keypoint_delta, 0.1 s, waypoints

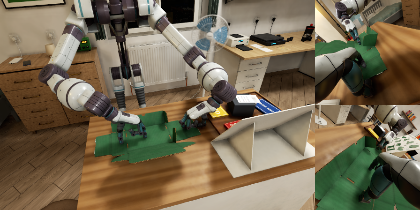R -154 618 608, 4 99 -15, 96 0 27, 65, tips 21 0 154, 21 116 154, 9 54 93. L 151 639 682, -8 100 -2, 96 9 26, 28, tips 24 -24 133, 25 -92 135, 9 -54 93. Base. Camera 640, -3 57 82, 100 5 0

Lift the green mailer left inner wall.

R499518500494500500503501503t505500500i502503500m500500500 L498503497494500500503500502t501500501i500500500m500500500 B500500500
